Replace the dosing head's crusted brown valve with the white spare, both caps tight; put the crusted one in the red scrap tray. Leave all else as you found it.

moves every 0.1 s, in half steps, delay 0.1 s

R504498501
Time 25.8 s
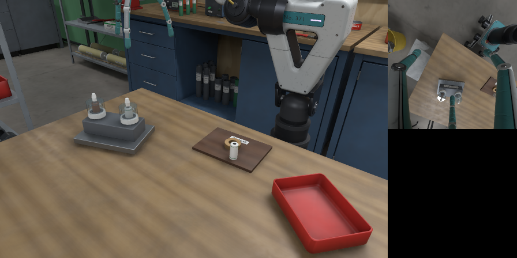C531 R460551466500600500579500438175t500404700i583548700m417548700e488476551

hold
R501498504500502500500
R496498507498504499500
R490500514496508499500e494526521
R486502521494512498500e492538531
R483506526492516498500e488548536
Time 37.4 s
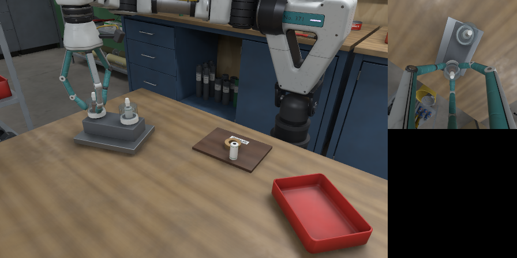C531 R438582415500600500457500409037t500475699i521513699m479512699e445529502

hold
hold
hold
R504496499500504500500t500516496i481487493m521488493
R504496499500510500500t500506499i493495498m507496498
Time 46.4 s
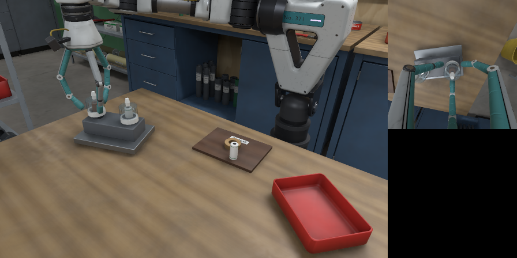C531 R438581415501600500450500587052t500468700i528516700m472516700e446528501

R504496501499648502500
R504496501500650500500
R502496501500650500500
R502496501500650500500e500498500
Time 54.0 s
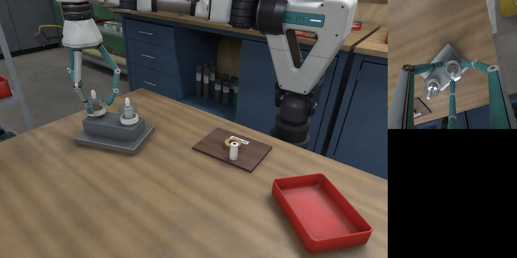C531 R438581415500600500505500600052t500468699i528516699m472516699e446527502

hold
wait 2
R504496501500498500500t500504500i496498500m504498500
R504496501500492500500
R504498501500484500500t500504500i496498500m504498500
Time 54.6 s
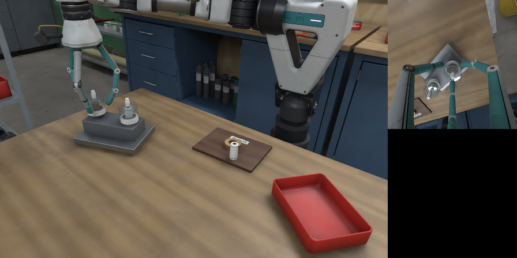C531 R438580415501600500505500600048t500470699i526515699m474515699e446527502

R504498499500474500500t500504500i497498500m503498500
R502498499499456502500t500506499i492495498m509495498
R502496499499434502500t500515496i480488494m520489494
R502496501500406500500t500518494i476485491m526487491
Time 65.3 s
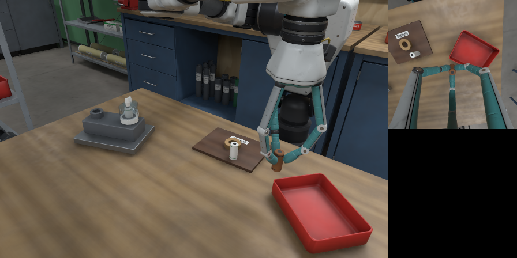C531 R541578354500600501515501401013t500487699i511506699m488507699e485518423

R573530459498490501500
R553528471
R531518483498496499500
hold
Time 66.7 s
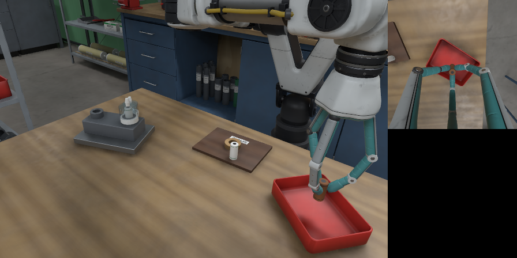C531 R556585346501600500522500403013t500487699i511506699m488507699e498522414

R502516501
R502532501
R502544501
R502542501
R504534501
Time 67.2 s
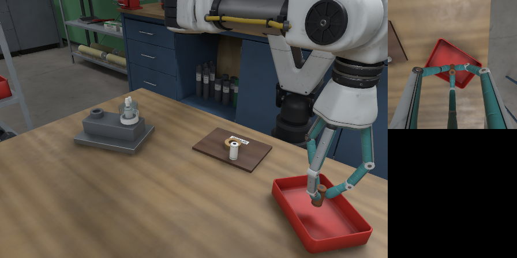C531 R555590346501600500522500403013t500487699i511506699m488507699e498524414

R504526501
R504516501
hold
hold
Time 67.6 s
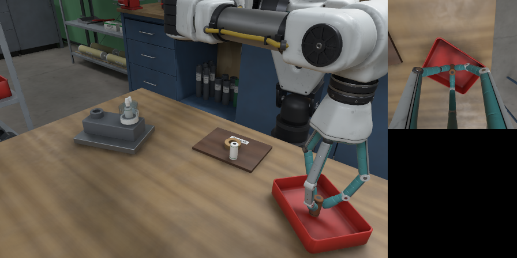C531 R556595346501600500522500403013t500487699i511506699m488507699e498527414

hold
Rt500505499i493496498m507496498
R502502501t500500501i500500501m500500501
Rt500499500i501500500m499501500
R502500501t500499500i501501500m499501500
Rt500498499i501501499m498501499
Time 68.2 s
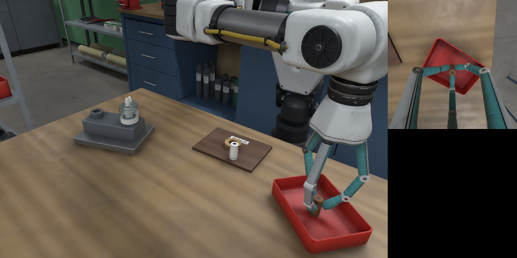C531 R556595346501600500522500403016t500486700i512507700m487508699e498527414

R502490501t500497500i502501500
R502468501t500491500i508505500m493504500
R498444506
R482432528499498502500
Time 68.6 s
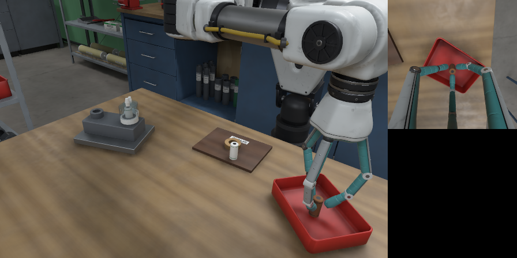C531 R555593346501600500522500403028t500479699i517510700m482510699e498526414

R460436558t500498500
R439452581500496500500
R430468595502494501500
R429482599502494499500e408494573
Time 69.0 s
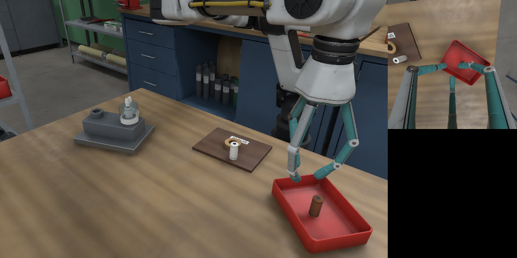C531 R548583355500600499524499403035t500476699i521512700m479512699e490521419

R428490601502494501500
R427498599502494501500
R429504597502494501500
R435512589502494501500
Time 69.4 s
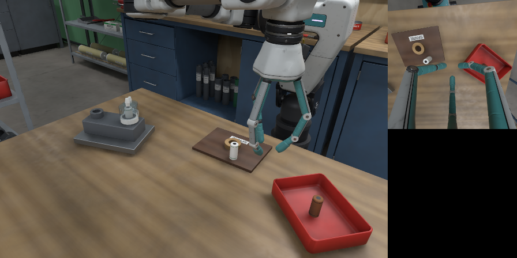C531 R535581372500600499528499404036t500476699i521512700m479512699e473520433

R444516578
R460522560502496501500
R473524540
R486520521
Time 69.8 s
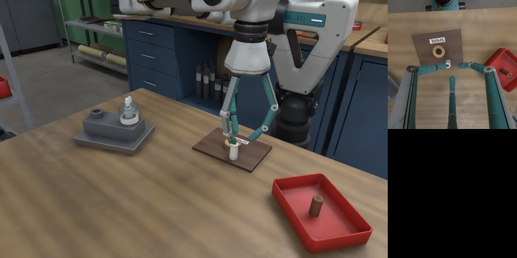C531 R525585385500600499530499405036t500476699i521512700m479512699e462523446

hold
R501502502502500501500
hold
hold
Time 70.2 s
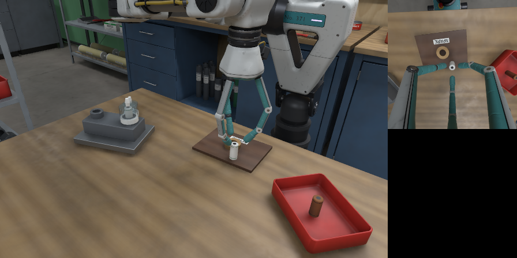C531 R523587387500600500531500405036t500476699i521512700m479512699e460525449

hold
R502514501
R502530501500502500500
R502540501
R502534501
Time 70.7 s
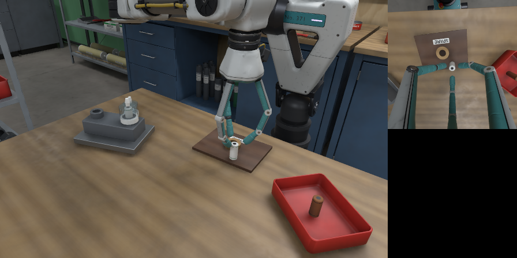C531 R523589387500600500530500405036t500476699i521512700m479512699e460526448

R502520501
hold
hold
hold
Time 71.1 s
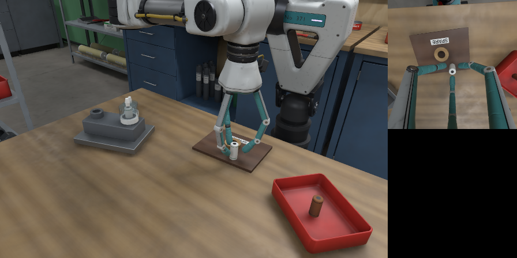C531 R523594387500600500530500405036t500476699i521512700m479512699e460529449

hold
hold
R504498499
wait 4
Rt500505500i496497500m504498500
hold
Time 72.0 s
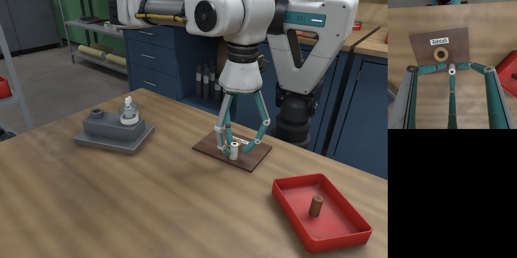C531 R523594387500600500530500405035t500476699i521512700m479512699e460529448

Rt500505500i496497500m504498500
Rt500505500i495498500m504498500
Rt500505500i495498500m504498500
Rt500505500i495498500m504498500
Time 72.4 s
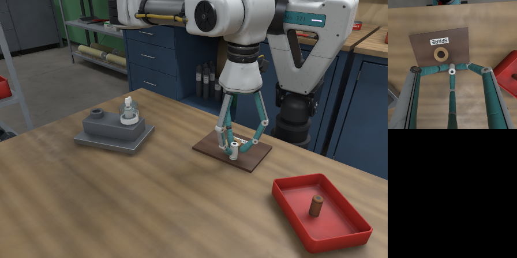C531 R523594387500600500530500405022t500483699i515508700m485509699e460529448

Rt500505500i496497500m503498500
Rt500505500i496497500m504498500
Rt500502499i497498499m502499499
Rt500505497i492495496m507495497
Rt500509496i487492494m512492495
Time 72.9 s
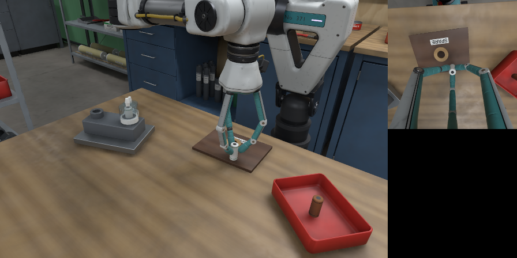C531 R523594387500600500530500405015t500487700i512507700m487508700e460528448

Rt500511496i486492494m514492495
R499480502
R495452503500502500500e497472510
R473428509500508500500
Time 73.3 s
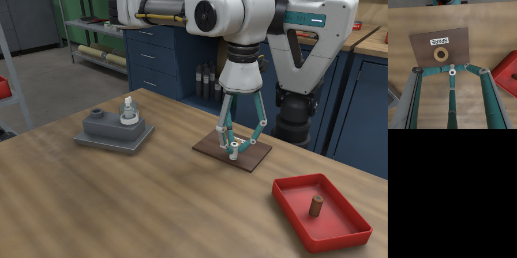C531 R523593387500600500530500405013t500488699i510506699m488507699e460528448

R441420522500516500500
R409424532500524500500
R390432540500530500500
R384440542502534501500
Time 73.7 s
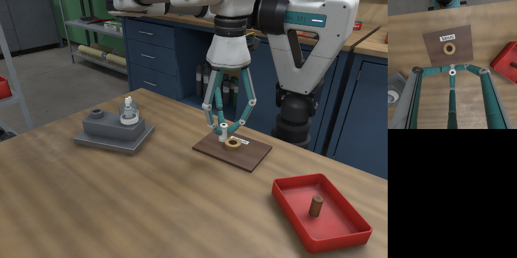C531 R514581390501600500522500403013t500488699i510506699m488507699e456522456

R381446543501538502500
R381450543501540502500e474484592
R381454543499542502500
R379458543500542500500
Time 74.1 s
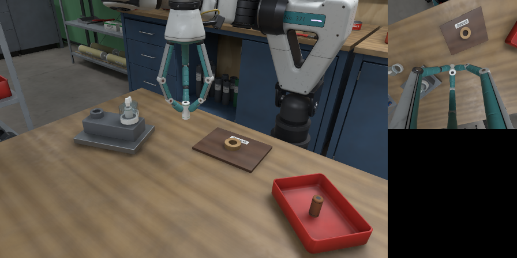C531 R493571397501600500501500400013t500488699i510506699m488507699e451519472

R377464542502544501500
R375472544502542501500
R375478544501542502500
R375488544501540502500
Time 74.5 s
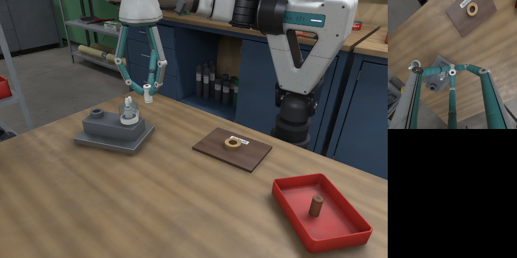C531 R471565404501600500475500403013t500488699i510506699m488507699e448519486

R375498544499538502500e495508559
R384518542499532502500e496510555
R400538536499528502500
R427554526501522502500
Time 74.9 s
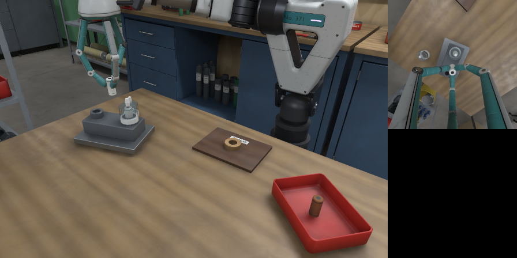C531 R449565411501600500454500411013t500488699i510506699m488507699e447520496

R457558516501516502500
R481546508m514493494
R497524503499504502500
hold
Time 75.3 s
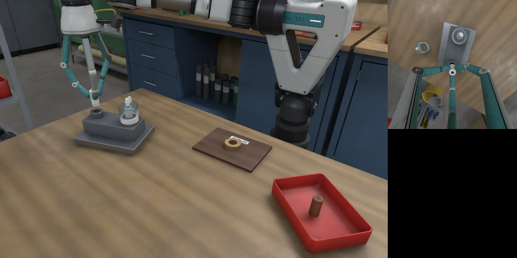C531 R438574415501600501444501417013t500488699i510506699m488507699e446524501

hold
hold
hold
R504500499
R504504499
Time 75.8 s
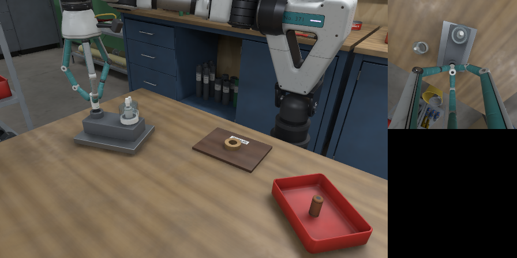C531 R438576415500600500444500417013t500488699i511506699m488507699e446524501

R504508501
R502510501
R502510501
R502510501
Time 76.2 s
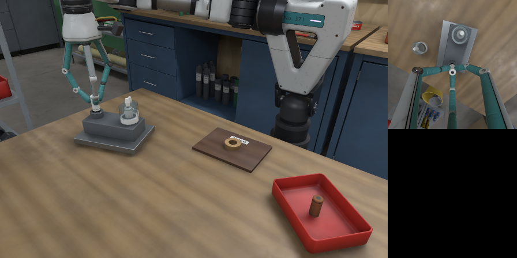C531 R438578415500600500444500417013t500488699i511506699m488507699e446525501

R504510501
R504512501
R504512501
R502510499
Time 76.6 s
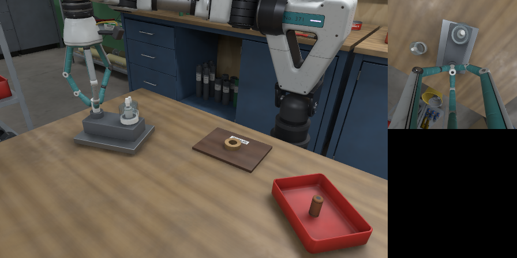C531 R438580415500600500444500417013t500488699i511506699m488507699e446526502

R502506501
R502504501
hold
Rt500509498
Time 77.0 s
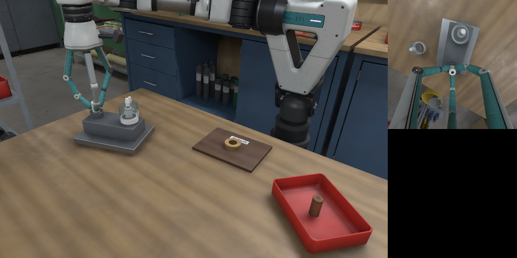C531 R438582415500600500444500417013t500488699i511506699m488507699e446526502

hold
hold
R504498499t500505498i493496497m507497497
Rt500500499i500501500m500500501
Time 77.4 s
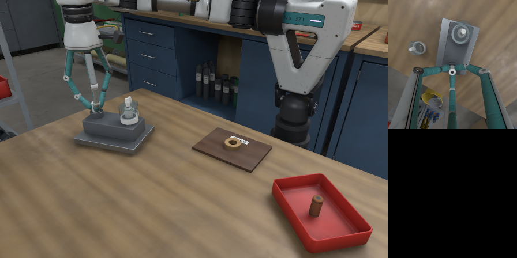C531 R438582415500600500444500417013t500487699i511506699m488507699e446527502

Rt500499499i501501500m499500500
Rt500498500i501501500m499501500
R504494501t500498500i502501500m499501499
R504488501t500497500i502501500m498501500
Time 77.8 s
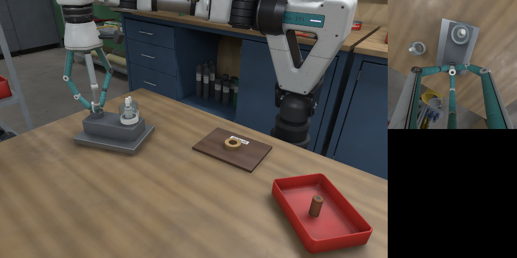C531 R438582415500600500444500417017t500485699i512508699m486508699e446527502

R504466501t500492500i508504500m493504500
R506446508t500487501i512507500m488507501
R523446537500494500500t500484501i515508500m486508501
R541466573500488500500m491505500
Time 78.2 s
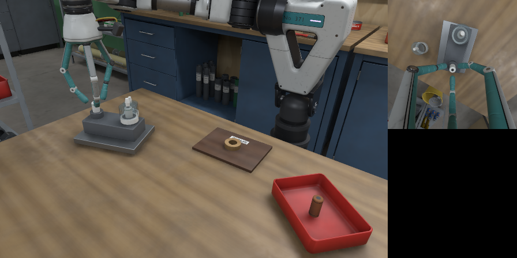C531 R439576416500600500444500417040t500474699i522513699m477514699e446525502

R554496601500482500500
R558518608500480500500e515516607
R555534599500480500500
R550538585501484498500
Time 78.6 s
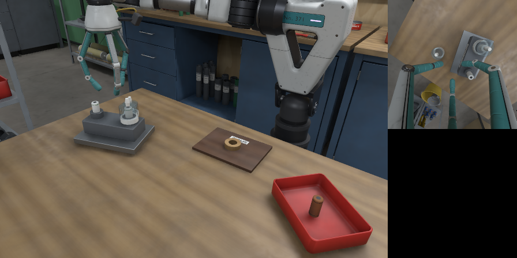C531 R447576432499600500453499412056t500466700i530517699m471517699e447526516

R539540564502488499500
R528536544502492499500
R517524523
R510510511
